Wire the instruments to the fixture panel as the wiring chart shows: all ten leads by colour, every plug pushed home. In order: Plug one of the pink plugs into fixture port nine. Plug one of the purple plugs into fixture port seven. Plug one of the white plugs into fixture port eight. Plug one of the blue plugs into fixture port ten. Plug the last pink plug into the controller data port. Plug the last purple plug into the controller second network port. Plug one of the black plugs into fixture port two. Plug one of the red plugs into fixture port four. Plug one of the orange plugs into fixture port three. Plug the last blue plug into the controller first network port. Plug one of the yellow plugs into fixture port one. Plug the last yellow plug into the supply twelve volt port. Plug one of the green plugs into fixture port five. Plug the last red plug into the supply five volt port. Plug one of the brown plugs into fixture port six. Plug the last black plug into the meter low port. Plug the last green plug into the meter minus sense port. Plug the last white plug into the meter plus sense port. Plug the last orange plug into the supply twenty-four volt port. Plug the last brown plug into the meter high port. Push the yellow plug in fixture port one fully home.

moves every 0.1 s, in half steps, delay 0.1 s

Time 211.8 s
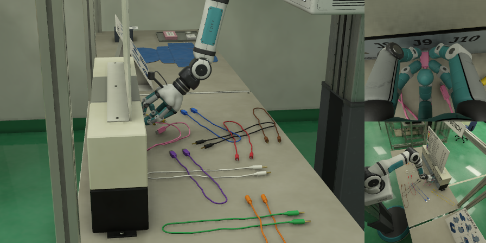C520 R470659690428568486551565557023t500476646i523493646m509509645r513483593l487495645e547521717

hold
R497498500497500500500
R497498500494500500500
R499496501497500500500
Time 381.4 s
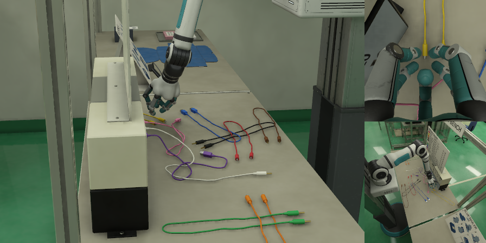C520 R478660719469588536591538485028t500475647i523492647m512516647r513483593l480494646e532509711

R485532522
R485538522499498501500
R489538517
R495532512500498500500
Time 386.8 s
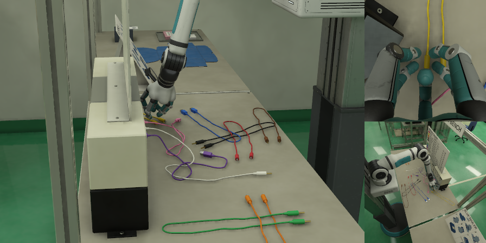C520 R475667724471588537591538481028t500475647i523492647m512516647r513483593l481494646e529518714

R506526503
R503518503499502501500
R501510501
R501508501l499500501
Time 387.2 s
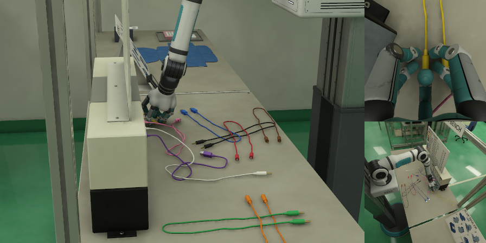C520 R476672724472588537590538479028t500475647i523492647m513515646r513483593l482493646e529522714

Rm498503501l497501502
Rm496505502l495503503
Rm494507502l493504503
Rm493508502l491505504
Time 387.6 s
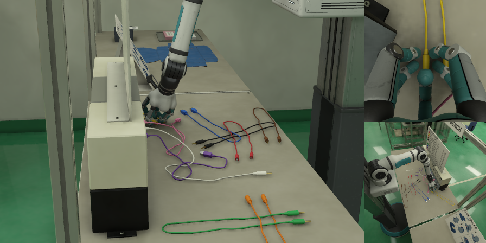C520 R476672724472588537590538479028t500475647i523492647m514515646r513483593l483493646e529522714

R502508504m492509502l489505503
Rm492497500l507505499
Rm489490492l514505492
hold
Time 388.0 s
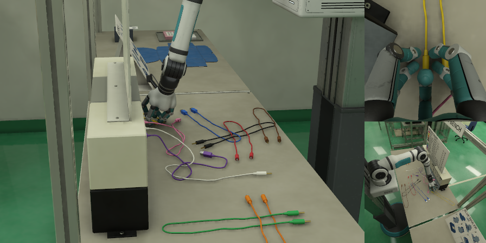C520 R476671724472588537590538479028t500475647i523492647m512516647r513483593l482494647e529522714

Rm491493493
Rm493497497l506504496
Rm493497497l507504495
Rl508505494
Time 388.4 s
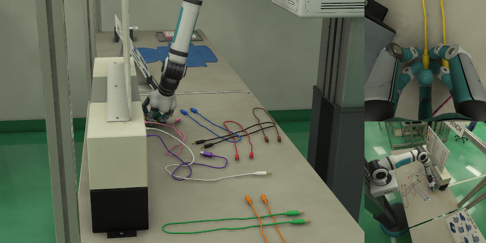C520 R476673724472588537590538479023t500475647i523492647m508510643r513483593l490497642e529522714

Rl509505494
hold
Rl509505494
hold
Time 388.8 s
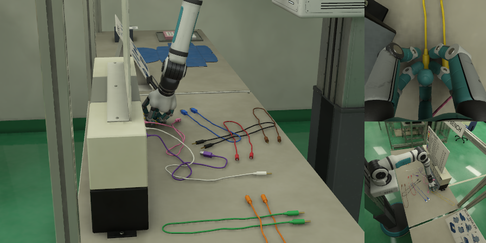C520 R476673724472588537590538479023t500475647i523492647m508510643r513483593l491497642e529522714

hold
Rm492491494l512504492
Rm491489492l513504491
hold
Rm491491492l511506491
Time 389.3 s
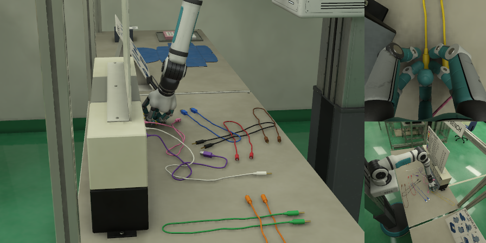C520 R476673724472588537590538479023t500475647i523492647m509508643r513483593l492495642e529523714

Rl510507492
Rm491492493
hold
hold
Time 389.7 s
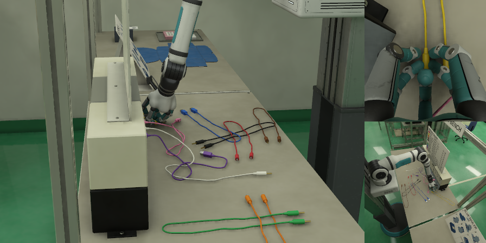C520 R476673724472588537590538479023t500475647i523492647m510508643r513483593l492495641e529523714

hold
R503494503
R503488503
R501480501
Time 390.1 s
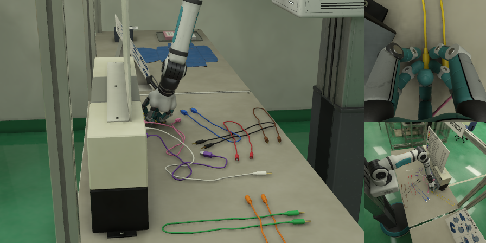C520 R476672724472588537590538479023t500475647i523492647m510508643r513483593l492495641e529522714

R501476501
R501474501
R501472501
R503476503
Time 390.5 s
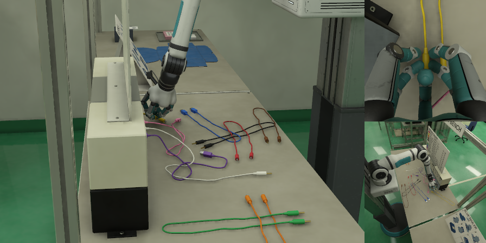C520 R476667724472588537590538479023t500475647i523492647m510508643r513483593l492495641e530516714

R503480503
R502488504
R500494503
hold
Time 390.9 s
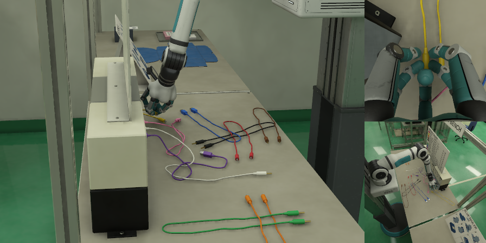C520 R476664724472588537590538479023t500475647i523492647m510508643r513483593l492495641e530514714

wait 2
R506498508500504500500
R512498517500512500500
R518496528500522500500
R524496539500530500500
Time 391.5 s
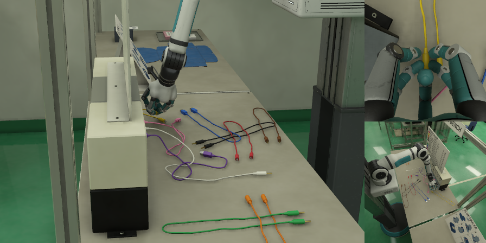C520 R477664726474588539589538473023t500475647i523492647m510508643r513483593l492495641e529514716

R529496548500538500500
R532496554500546500500
R529496554500550500500
R523498552500552500500
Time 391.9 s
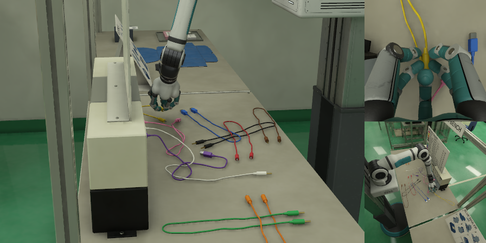C520 R483664735485588544579538451023t500475647i523492647m510508643r513483593l492495641e528513719

R520498552501554499500
R517498546501554499500
R513498533500552500500
R509498519500548500500
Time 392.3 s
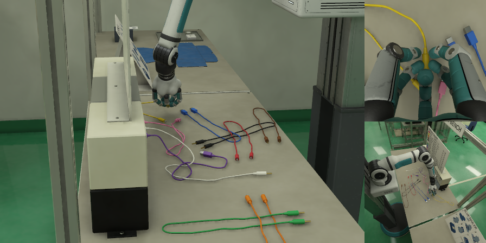C520 R488663747506588547549538422023t500475647i523492647m510508643r513483593l492495641e526516727

R503506506500538500500
R501516496500526500500
R500524492500516500500
R500528494500508500500
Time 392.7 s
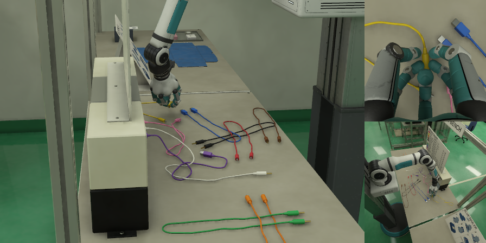C520 R489666747518588544528538412023t500475647i523492647m510508643r513483593l492496641e525522729

R501526499
R501520501
R501512501
R501506501
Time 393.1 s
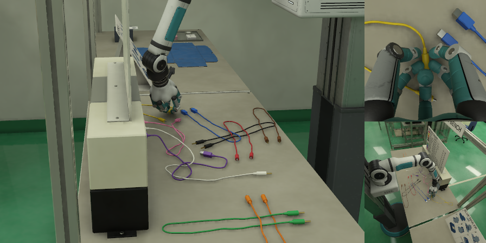C520 R488671747519588543526538411023t500475647i523492647m510508643r513483593l492496641e525526729

R501502501
hold
hold
Rm503505500l494498500
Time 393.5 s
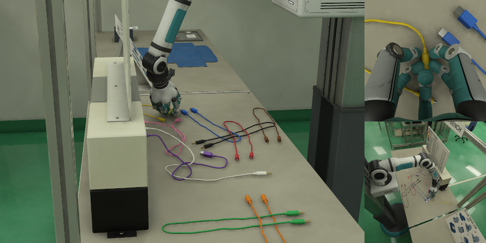C520 R488672746518588543526538411023t500475647i523492647m510508643r513483593l492496641e525527729

Rm504506500l493498500
Rm504506500
Rm504507501l492498501
Rm501504502l492498504
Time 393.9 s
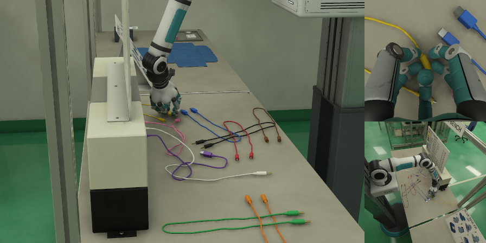C520 R488672746518588543526538411027t500475647i523492647m514513643r513483593l486494641e525527729

Rm499502503l496500504
Rm497500502l500501503
Rm497500502l500501502
Rm495499502l500501502
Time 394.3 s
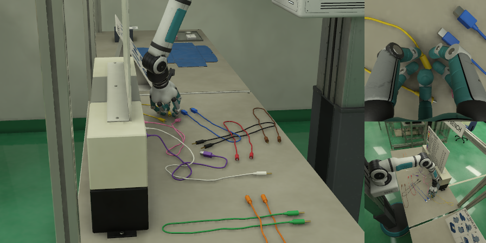C520 R488672746518588543526538411029t500475647i523492647m514516646r513483593l481493645e525527729

Rm494500501l499501502
Rm494501501l499501502
Rm493502500
Rm494504499l498502501
R502498504m495506498l497501500
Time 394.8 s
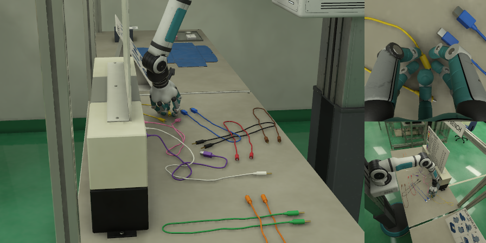C520 R488671746519588543526538411027t500475647i523492647m512515648r513483593l481494647e525527729

R502490504m498510500
R506474503m505500500l500499499
R510460501
R514452502m503495500
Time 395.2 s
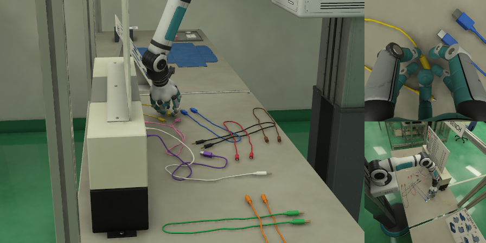C520 R489668747518588543526538411030t500475647i523492647m511520647r513483593l480494647e525521729

R516454504
R513462504
R510474504
R507486504
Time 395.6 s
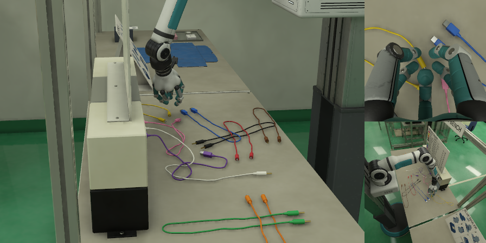C520 R491660747518588543526538411028t500475647i523492647m512516647r513483593l481493646e526514729

hold
hold
hold
B498498500
B490491500
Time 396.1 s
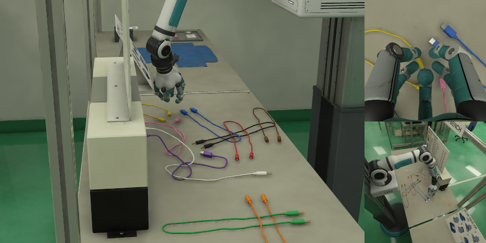C520 R492658747518588543526538411028t500475647i523492647m512516647r513483593l481493646e527512729

B480481500
B471472500
B465466500
R503498503 B461463500
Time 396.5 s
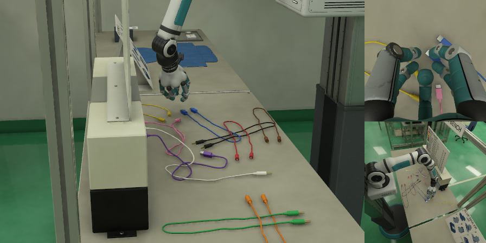C520 R500658757518588543526538411028t500475647i523492647m512516647r513483593l481493646e537511742

B460463500
B463465500
B469470500
B476478501
